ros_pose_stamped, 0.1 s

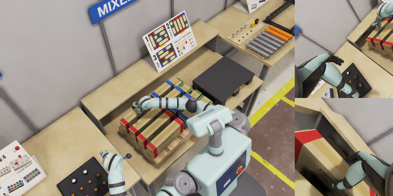R 699 9 214, 0 0 -100, 100 4 0, 54, tips 13 6 104, 18 73 105, 4 73 105. L 397 400 495, 0 0 -100, -100 0 0, 81, tips 13 10 103, 18 -89 104, 3 -90 105. Base. Camera -177 523 1674, 50 -35 -80, -67 -74 -9
right_pose: {position: {x: 0.6991, y: 0.0092, z: 0.2139}, orientation: {x: 0.694, y: 0.720, z: 0.000, w: 0.000}}
right_gripper: {position: 0.0544}
right_thumb: {thumb_x: 0.0130, thumb_y: 0.0056, thumb_z: 0.1045}
right_index: {index_x: 0.0177, index_y: 0.0726, index_z: 0.1053}
right_middle: {middle_x: 0.0035, middle_y: 0.0726, middle_z: 0.1055}
left_pose: {position: {x: 0.3968, y: 0.3997, z: 0.4949}, orientation: {x: 0.707, y: -0.707, z: -0.001, w: 0.000}}
left_gripper: {position: 0.0806}
left_thumb: {thumb_x: 0.0127, thumb_y: 0.0103, thumb_z: 0.1033}
left_index: {index_x: 0.0178, index_y: -0.0891, index_z: 0.1043}
left_middle: {middle_x: 0.0034, middle_y: -0.0895, middle_z: 0.1052}
base: {forward: 0.0000, left: 0.0000, turn_left: 0.000}

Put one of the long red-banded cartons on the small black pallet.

right_pose: {position: {x: 0.6986, y: 0.0093, z: 0.2141}, orientation: {x: 0.694, y: 0.720, z: 0.000, w: 0.000}}
right_gripper: {position: 0.0385}
right_thumb: {thumb_x: 0.0145, thumb_y: 0.0301, thumb_z: 0.1010}
right_index: {index_x: 0.0172, index_y: 0.0578, index_z: 0.1043}
right_middle: {middle_x: 0.0034, middle_y: 0.0669, middle_z: 0.1040}
left_pose: {position: {x: 0.3964, y: 0.3997, z: 0.4951}, orientation: {x: 0.707, y: -0.707, z: -0.001, w: 0.000}}
